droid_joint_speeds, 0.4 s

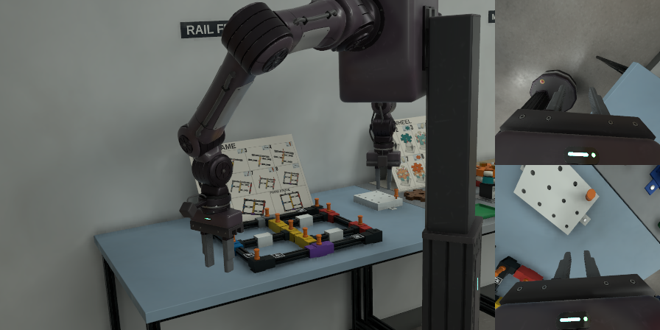R joints 40 94 -103 98 -27 -4 -8, 198 -518 101, 0 0 -100, -99 -17 0, 25. L joints 57 84 -99 111 -50 -17 10, 300 394 152, 0 0 -100, 98 -17 0, 44. Torso joints 901. Base. Camera -315 1323 602, 48 -85 -21, -87 -48 -6

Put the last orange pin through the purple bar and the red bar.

[-0.12, -0.10, -0.02, -0.71, 0.13, 0.57, -0.23, 0.78, 0.00, 0.00, 0.00, 0.00, 0.00, 0.00, 0.00, 0.60, 0.000, 0.000, 0.000, 0.000]
